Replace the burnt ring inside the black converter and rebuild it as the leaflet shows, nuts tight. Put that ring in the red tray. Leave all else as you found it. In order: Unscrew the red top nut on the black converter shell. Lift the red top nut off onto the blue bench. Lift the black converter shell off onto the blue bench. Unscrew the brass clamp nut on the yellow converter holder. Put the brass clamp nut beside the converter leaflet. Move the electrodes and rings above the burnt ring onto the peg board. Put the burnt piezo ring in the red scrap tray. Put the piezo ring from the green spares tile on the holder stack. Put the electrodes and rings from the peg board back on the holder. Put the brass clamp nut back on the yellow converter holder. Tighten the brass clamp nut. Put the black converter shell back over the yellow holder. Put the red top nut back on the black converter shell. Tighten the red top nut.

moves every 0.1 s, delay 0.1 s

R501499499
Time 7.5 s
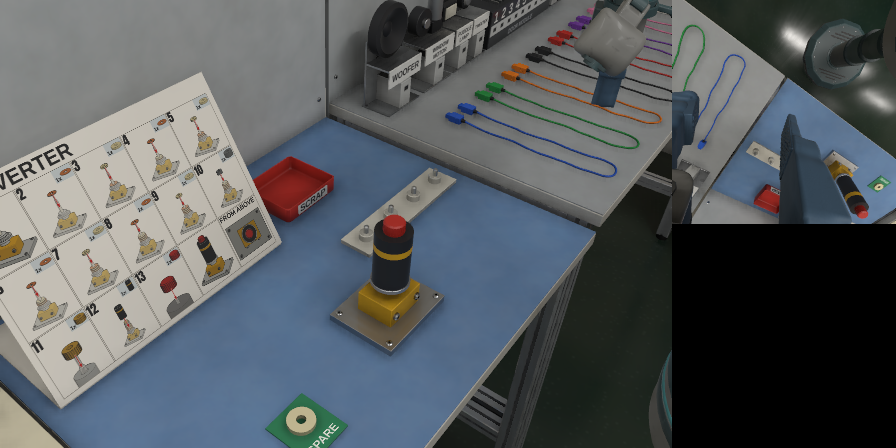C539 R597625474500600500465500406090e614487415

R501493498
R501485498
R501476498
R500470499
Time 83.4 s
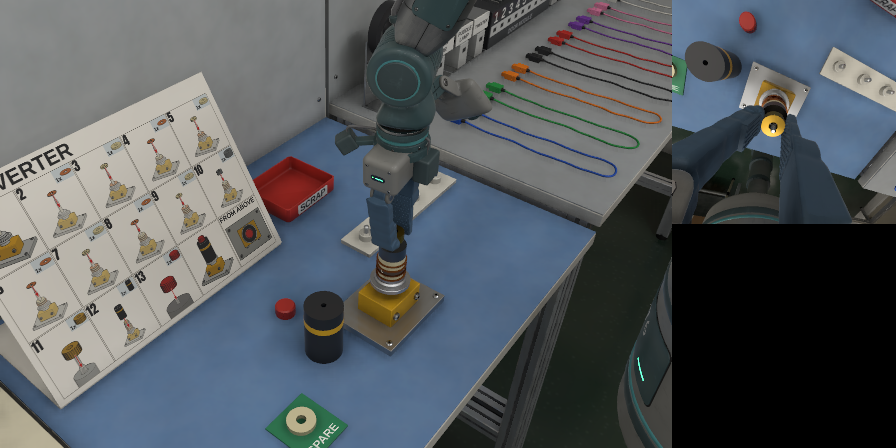C539 R519649426504600506554493584026e559500401

R495474502500514500500
R487489505500527500500
R478503509500541500500
R472511512500551500500
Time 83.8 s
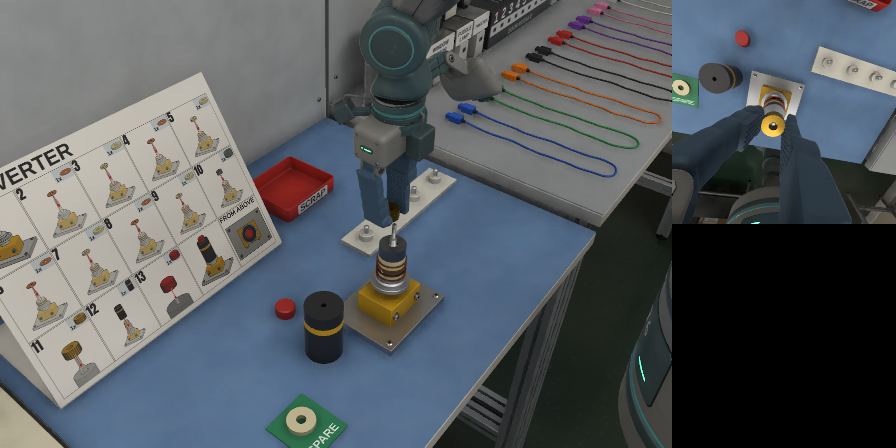C539 R515641428505600505576493565026e559499401

R471516512500556501500
R472519512500557501500
R473520511500557501500
R473521511500557501500
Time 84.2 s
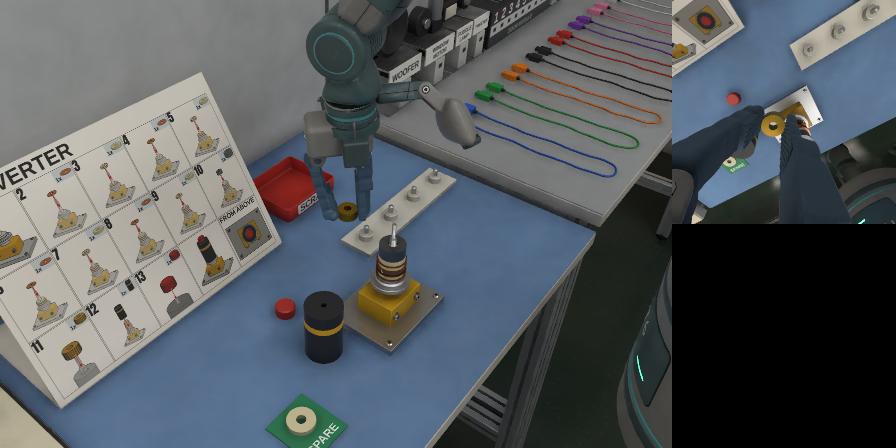C539 R502649434508600499599492486026e550512407

R474523510500557502500
R475525510500557502500
R476526509500557501500
R477527509500557501500
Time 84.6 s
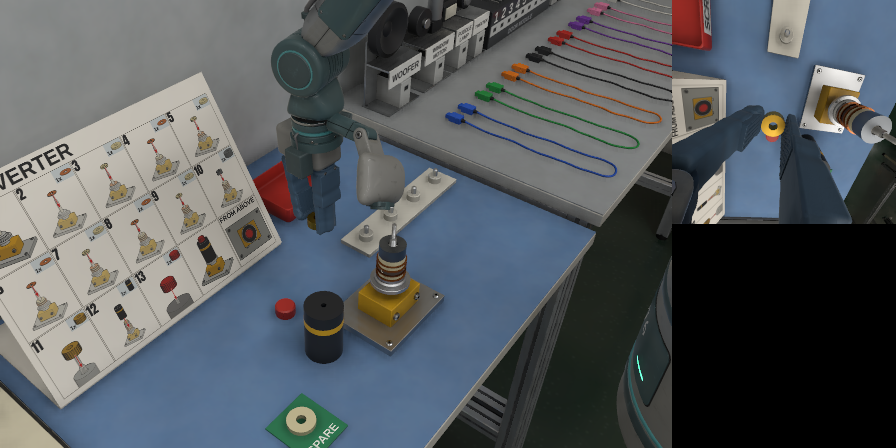C539 R490660439505600494553492415026e543526413

R480530508501557502500
R483531507501557502500
R488532505501555502500
R492531503501550501500
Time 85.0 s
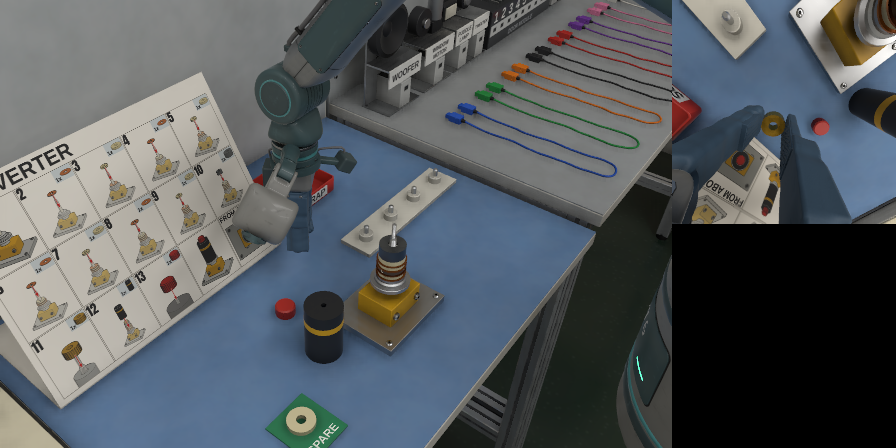C539 R482674442499600493470493405026e538539416

R496526501501530501500
R499518499501510501500
R501510499
R501505499
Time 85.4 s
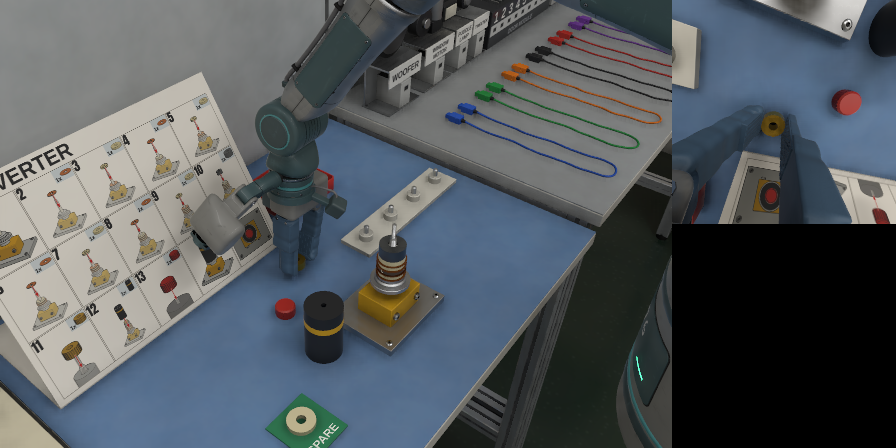C539 R480684443496600494437493423026e536545417

hold
R501500499
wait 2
R501500499500500500515
R501500499500500500503
R501500499500500500516
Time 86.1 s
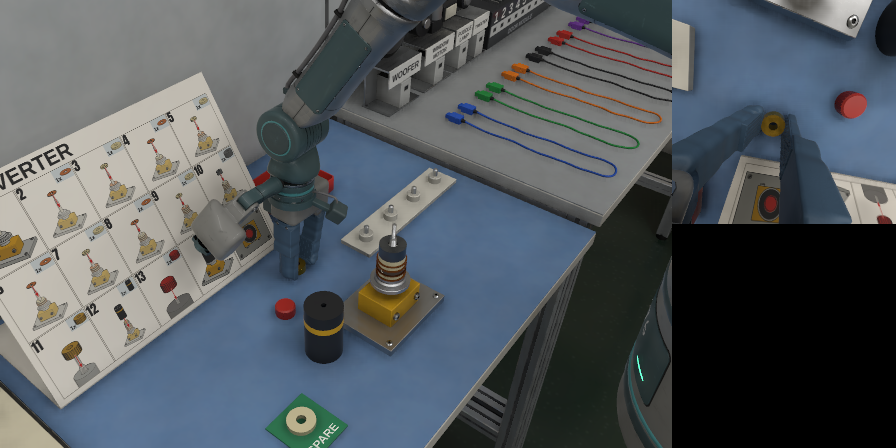C539 R480685443496600495437493422026e536546417

R500499498
R499493497
R500483498
R504468497501505501512
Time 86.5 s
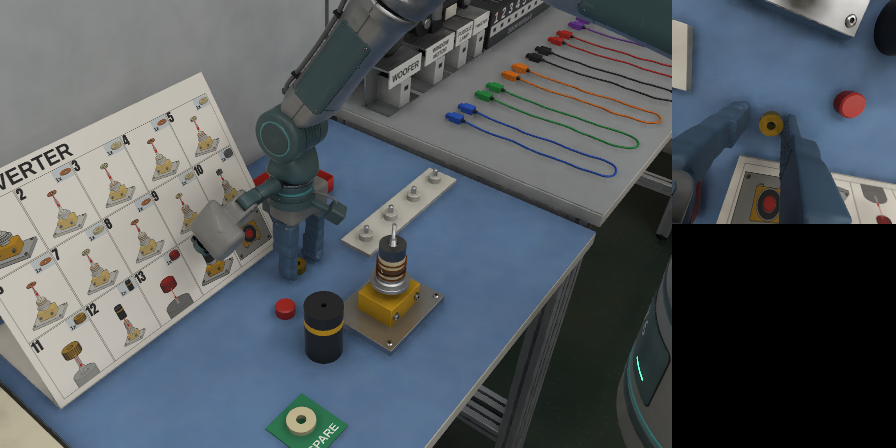C539 R480684442496600494437493422042e536544417

R509454495504515502500
R516446491506521503500
R524446487506523502500
R531450483506524501500
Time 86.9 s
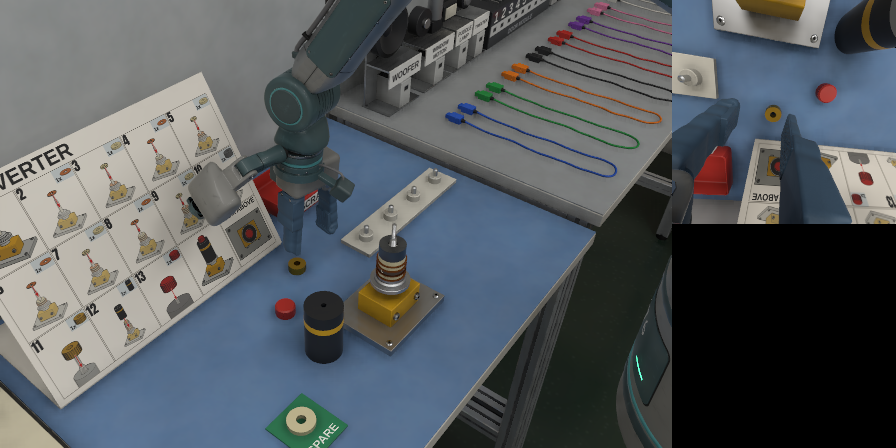C539 R485664440492600502421495439054e544521410

R536454481506524501500
R539458479507524500500
R541463478507523499500
R537474480506520499500
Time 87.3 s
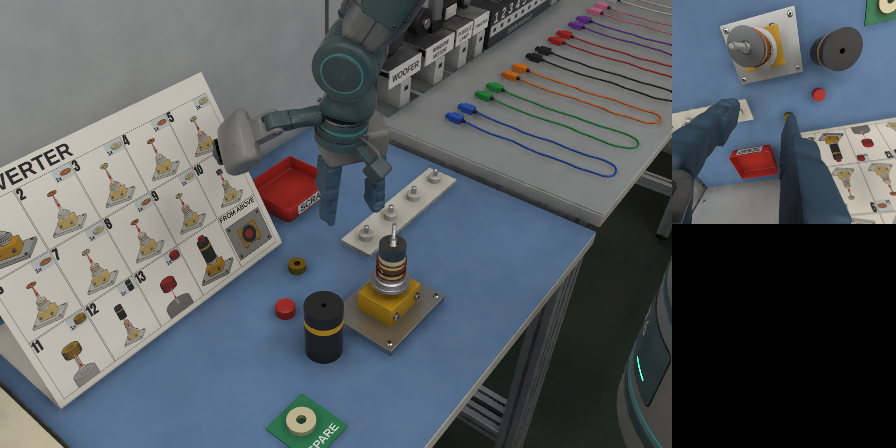C539 R500645431493599514405497470054e556501398

R529489485504515499500
R518507491503510498500
R508522496
R502532499
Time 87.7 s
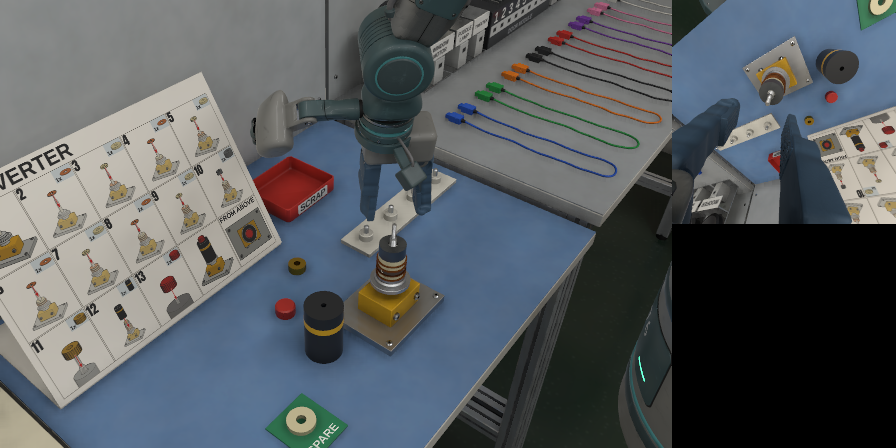C539 R511643426497598521401500490054e557499395

R501534500
R501533500
R501529500
R501521499
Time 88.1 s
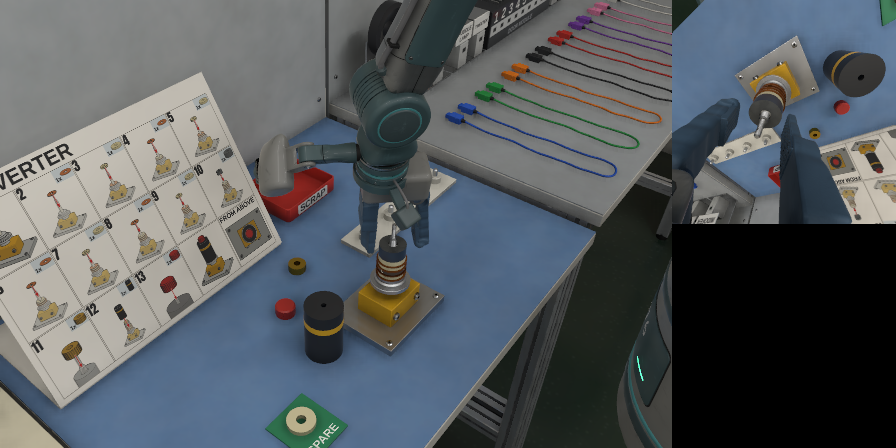C539 R511658426498598521401501490054e548509398

R501510499
hold
R501499500
R501499500
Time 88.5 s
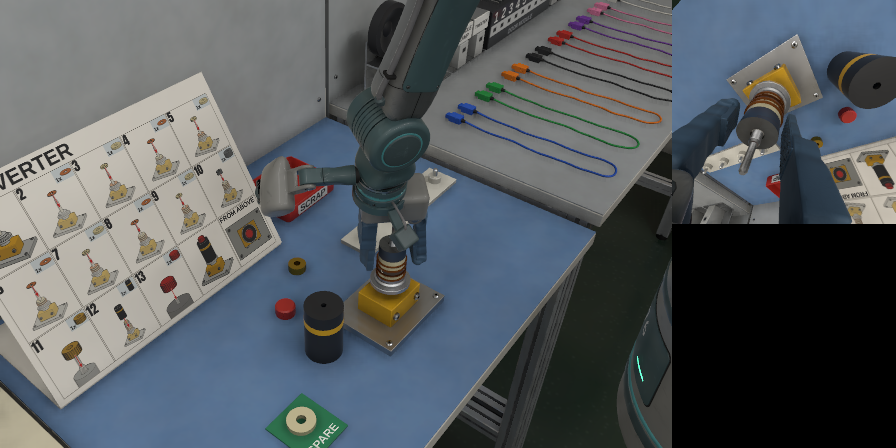C539 R511662426498598521401500490054e547511399

hold
hold
R503499500500500501492
R505499500500500501479
hold
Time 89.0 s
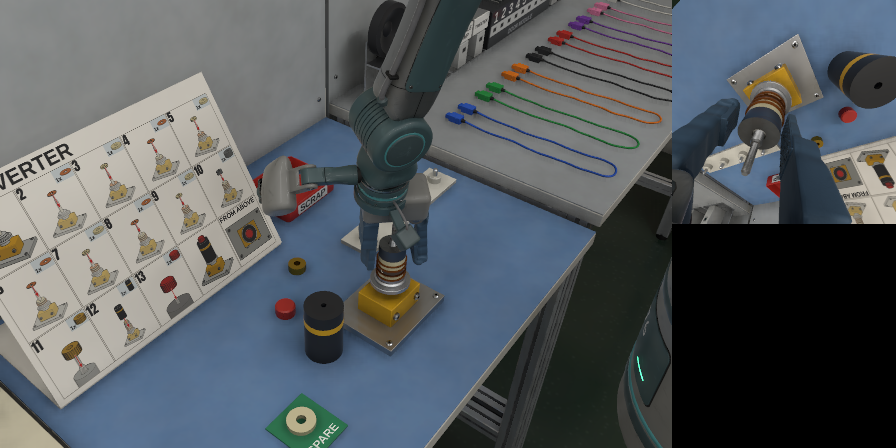C539 R512663426498598521401500490042e547511399

R502499499
hold
R501499499500500500492
R501496499
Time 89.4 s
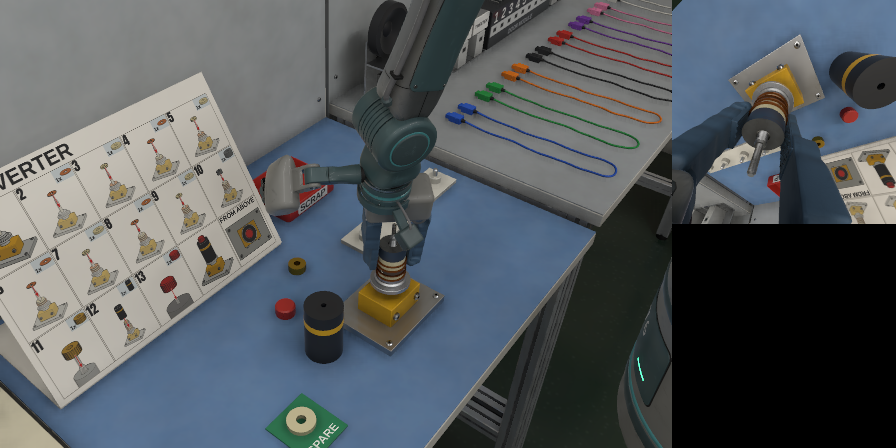C539 R512663426497598521401500490040e547511399

R501493499
R501490499
R501490499
R501493499
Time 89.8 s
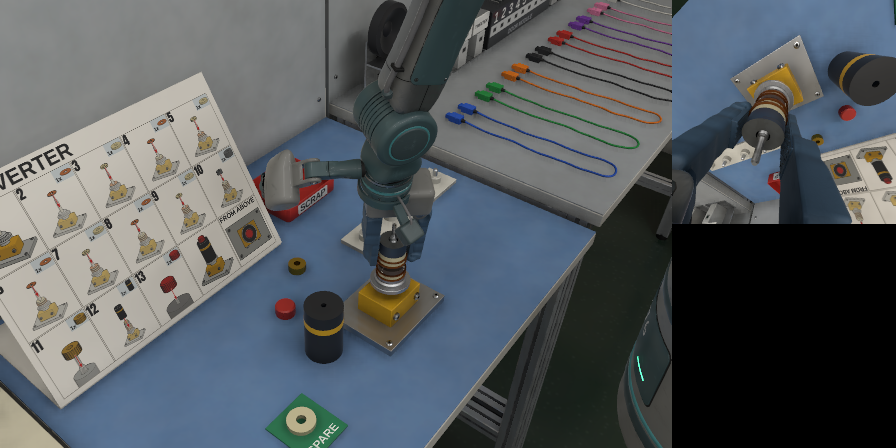C539 R512660426497598521401499490040e549508399

hold
hold
hold
R501482499
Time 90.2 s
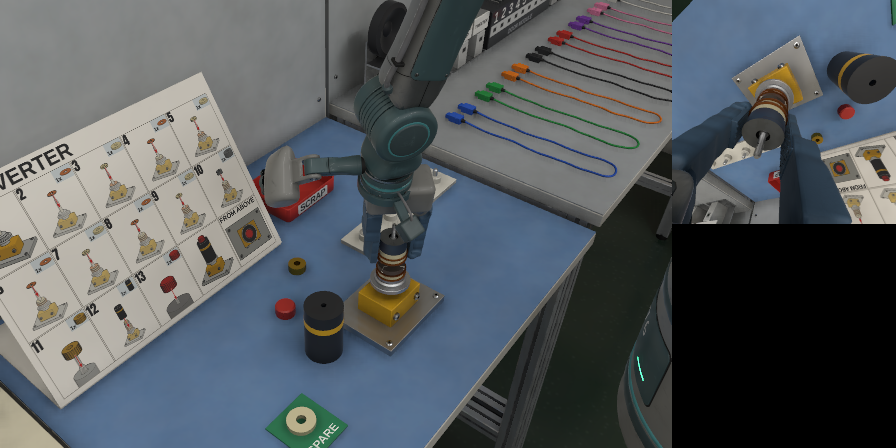C539 R512659426497598521401499490040e549508399

R501465499
R502456499
R502458500
R500470509500499499500
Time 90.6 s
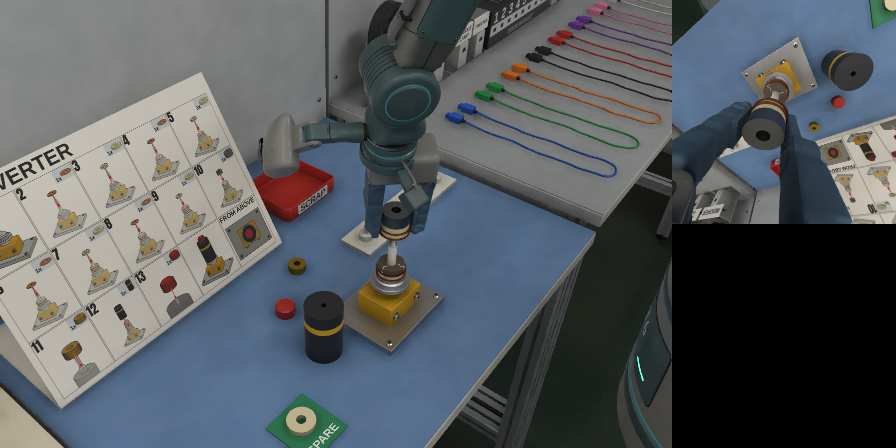C539 R512643426497598521401499489040e559497395

R497488520500497499500
R494506532500495499500
R493516539500494500500
R493522541500494500500
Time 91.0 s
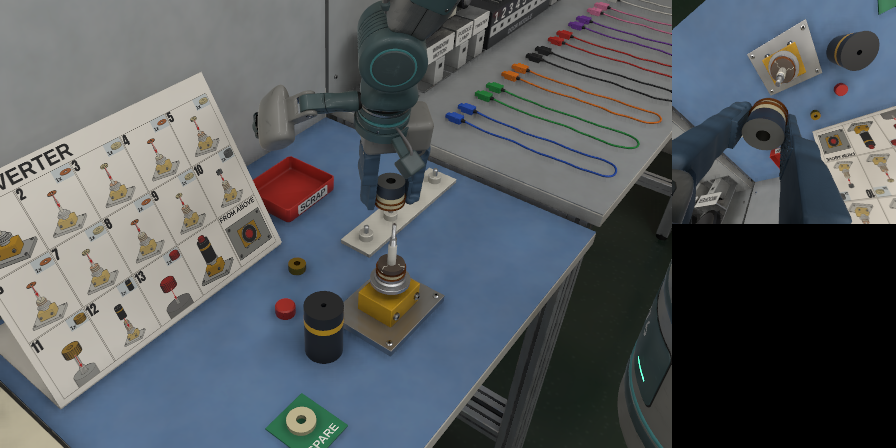C539 R509644439497598520401500483040e558501402

R493525539500494501500
R494529537501493501500
R494531534501493500500
R494534530501493500500
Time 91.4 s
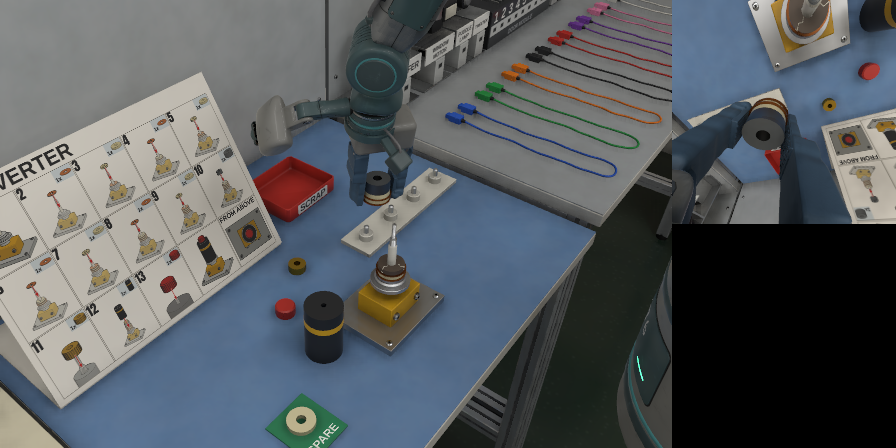C539 R506658455495598519404500473040e553513415

R495537526501494501500
R497536518501494501500
R499531510501495500500
R499518503
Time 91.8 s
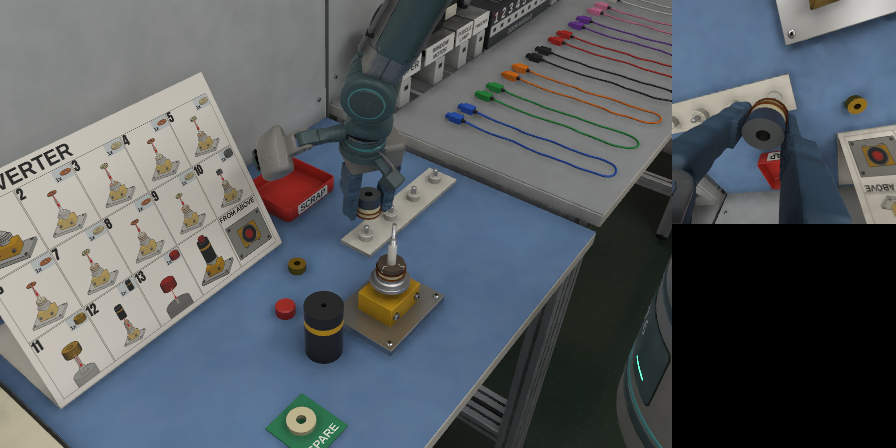C539 R504674464493598519406500465040e548527423

R500506500
hold
hold
hold
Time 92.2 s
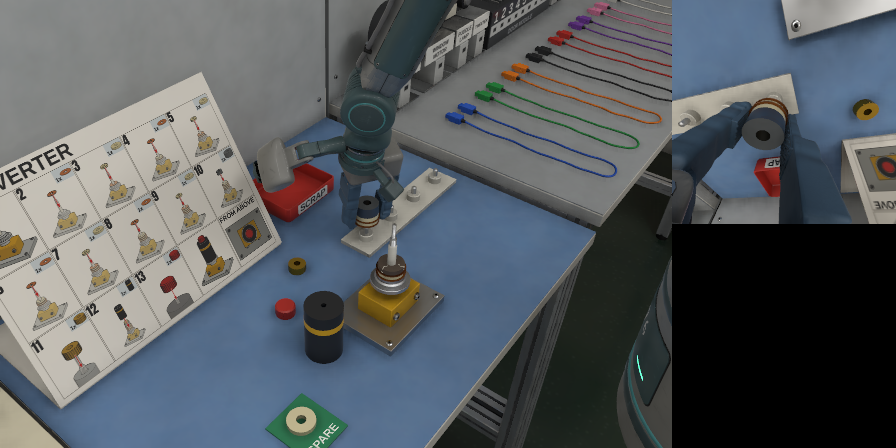C539 R504676464492598520407500465040e547529424

R501501497
R502505497
R502510497
R501511499
R501508499
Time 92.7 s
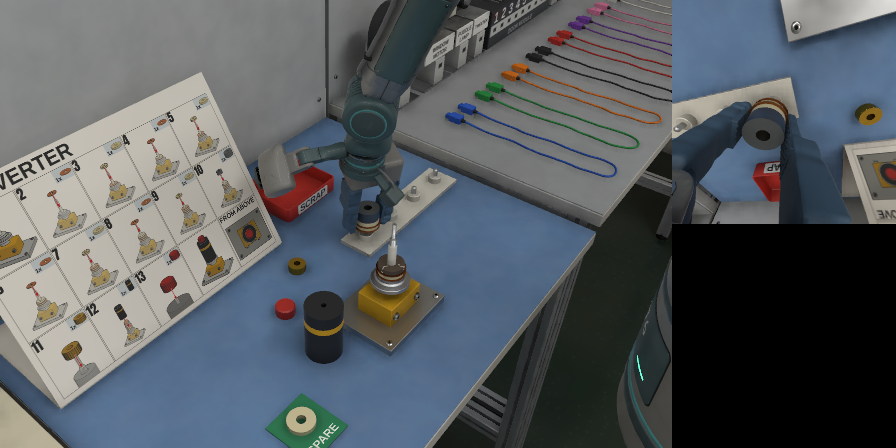C539 R504679464493598519406500465040e546532425

R501504499
hold
hold
hold
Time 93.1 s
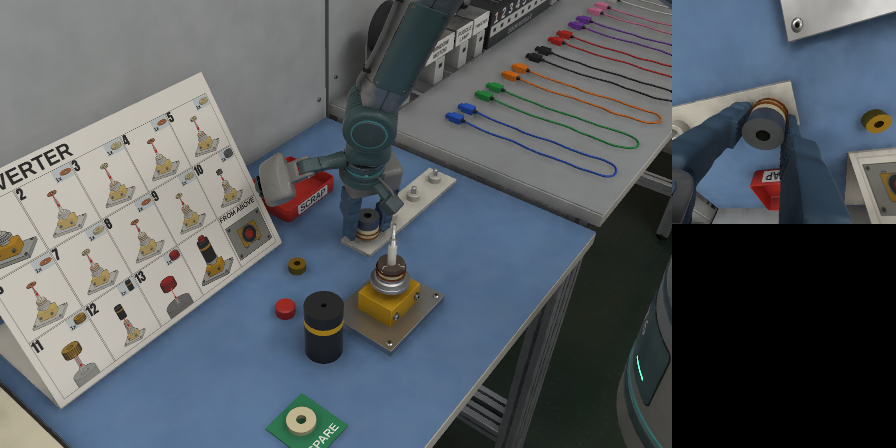C539 R504682464492598519407500465040e546534425

hold
R500499498500500500515
R501499498500500500504
R501498499500500500514
R500498499
R499496498
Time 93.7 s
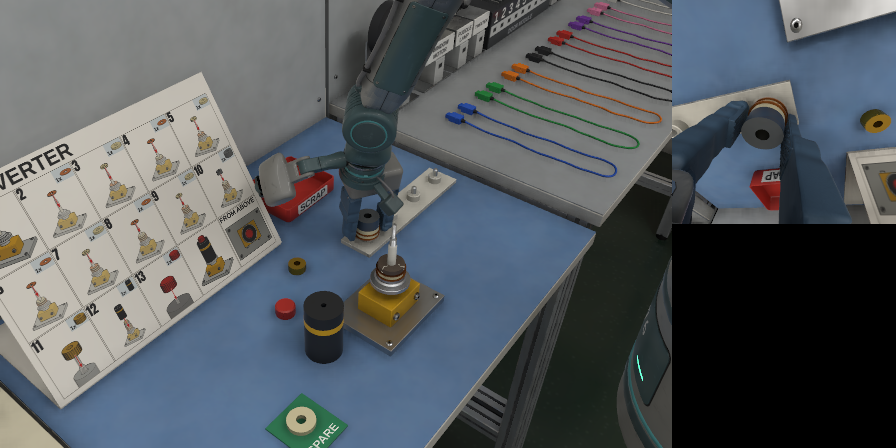C539 R504682464492598519406500465045e546534425

R499488497
R500479498
R501471499
R502465497499499500493
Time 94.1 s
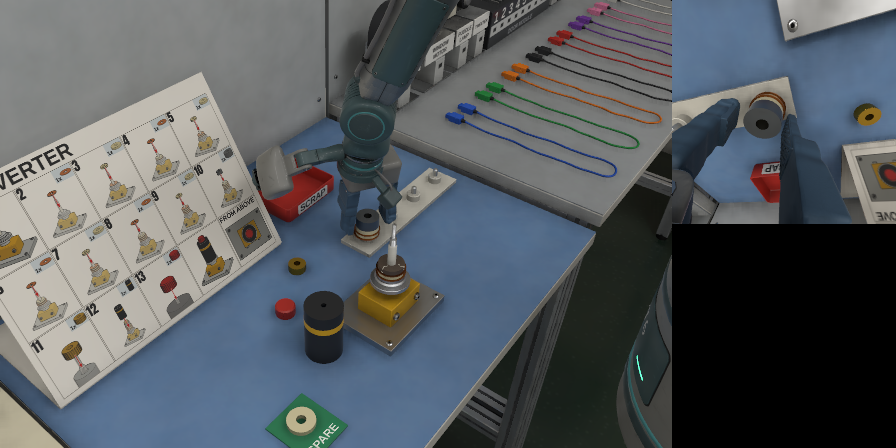C539 R504676463492598519407500465054e548527423

R503457488497493500500
R505453476494487501500
R507454464492485501500
R510459456491484501500
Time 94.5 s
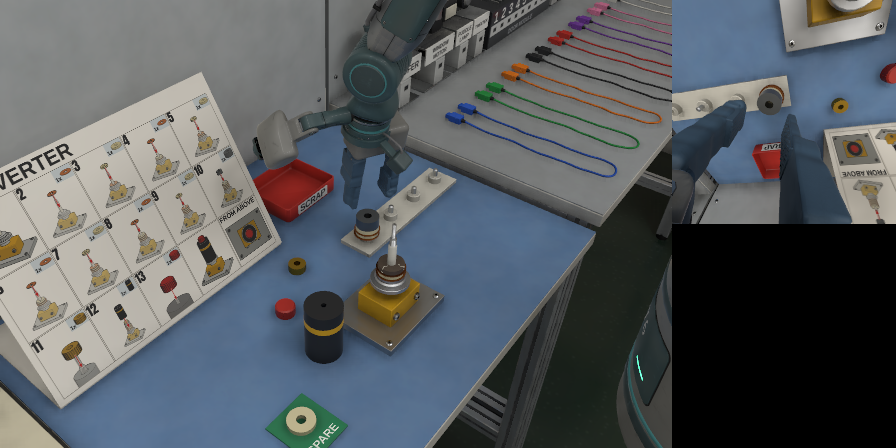C539 R505657457489599513412496453047e556511417

R511464449491484500500
R512468446491484499500
R512474444491483499500
R512480446492484499500
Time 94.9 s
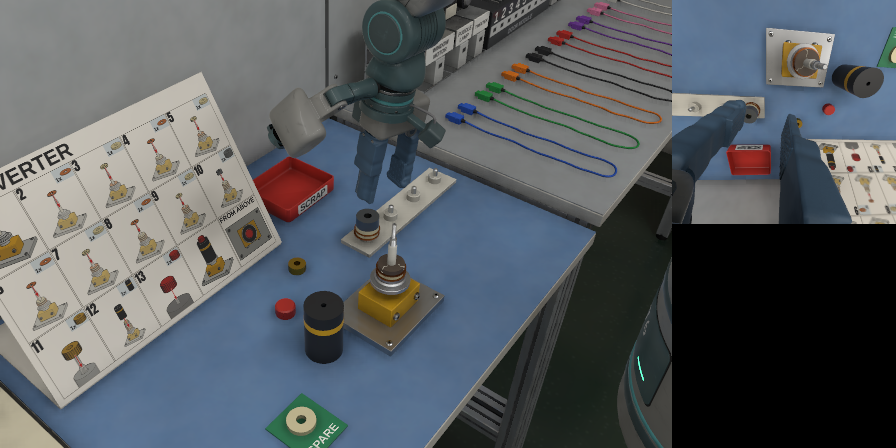C539 R510642436487599499425490434047e564498407

R510490456493487499500
R507502469494491499500
R504518484496495499500
R502530494
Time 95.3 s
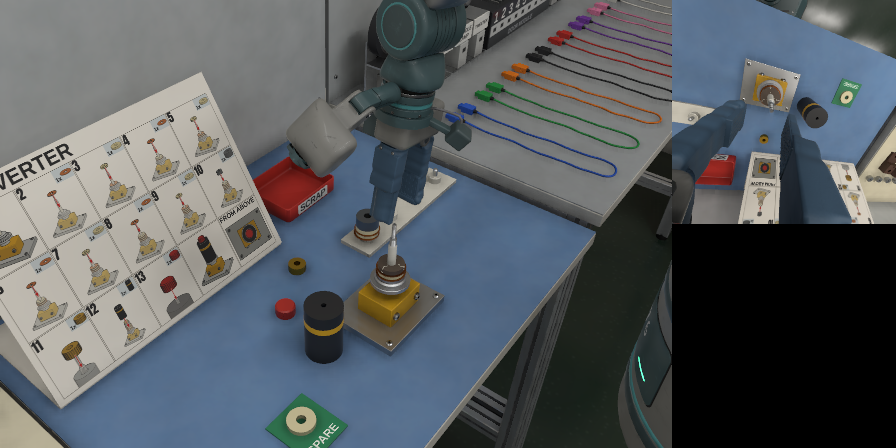C539 R513640420489599489437484424047e563497403

R501536498
R501536499
R501532499
R501527499
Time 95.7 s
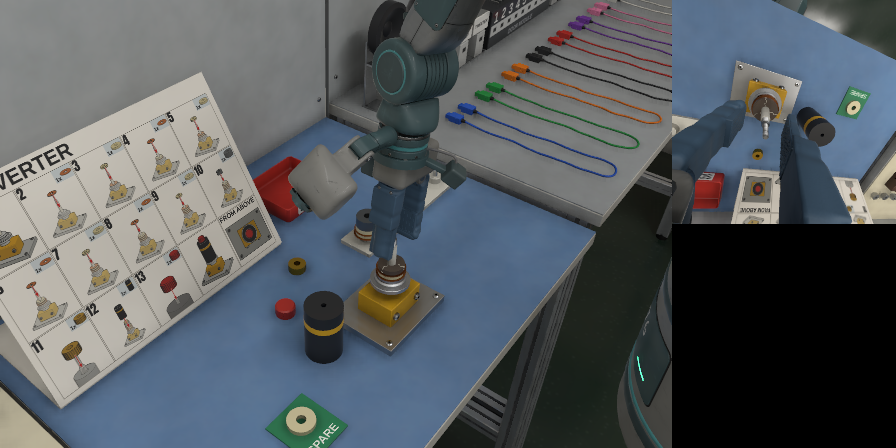C539 R514656419490599487438484423047e555507408

R501517499
R501506499
R501500499
hold
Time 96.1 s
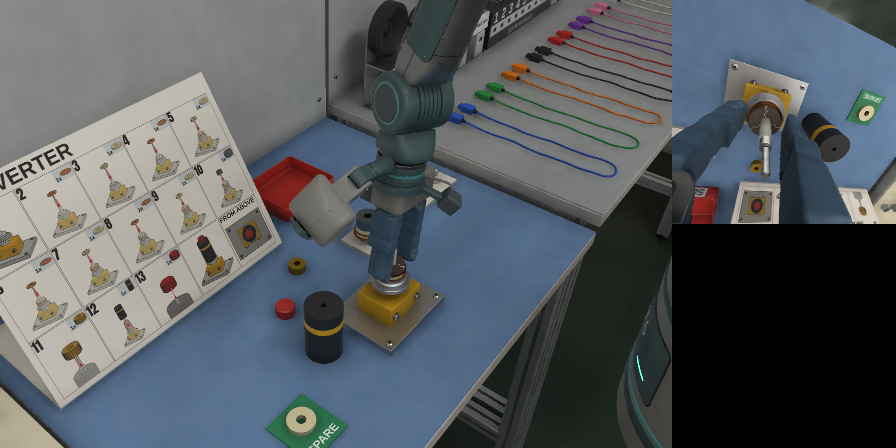C539 R513663419490599488438484423047e552510409

hold
hold
R503499501
R504499502500500500482
hold
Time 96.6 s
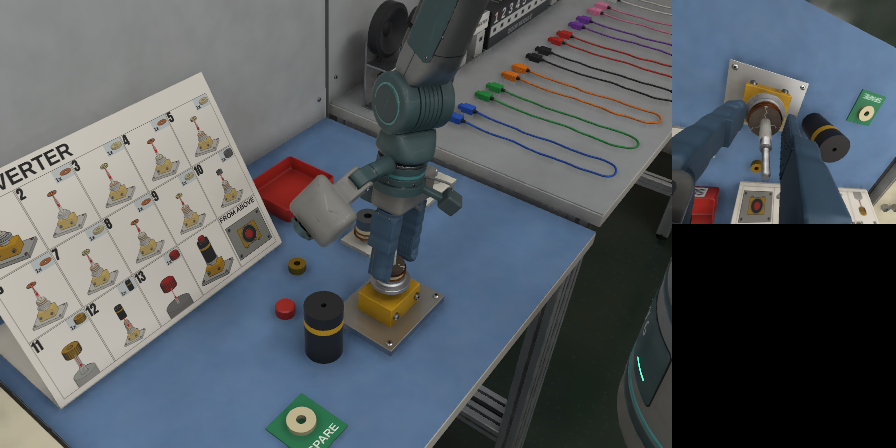C539 R514663420490599488438484423047e552510410

hold
hold
R501500499
R501496499500500500491
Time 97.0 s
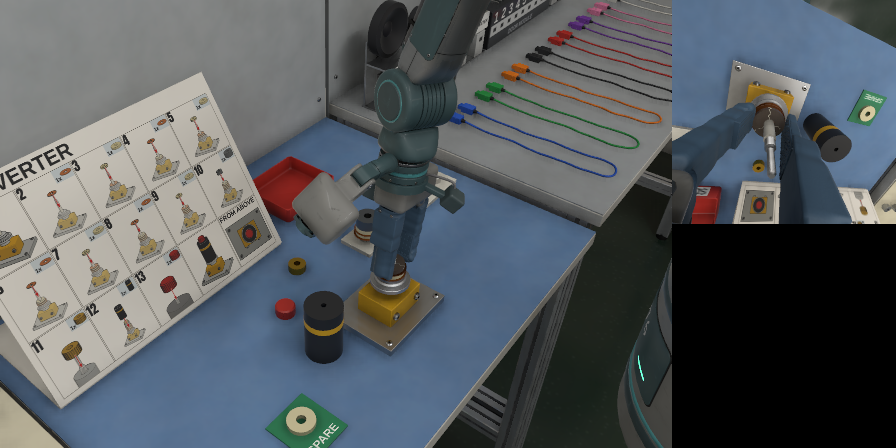C539 R514662420490599488438485423037e553510410

R501492499
R501488499
R501487500
R501491500
